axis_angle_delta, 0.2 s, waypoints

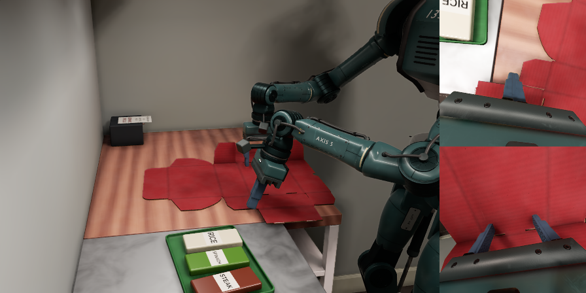R 475 -150 15, 0 0 -100, 99 11 0, 80. L 537 146 28, 36 2 -93, 9 -100 1, 0. Base. Camera 655 1067 508, -4 -94 -34, -100 4 0

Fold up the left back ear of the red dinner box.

right position: -0.9 -0.7 -1.3; rotation: -0.39 0.42 0.82 1.2; gripper: 8.0
left position: 0.1 -0.1 -0.1; rotation: 0.53 0.84 -0.11 0.1; gripper: 0.0
base: 0.0 0.0 0.0
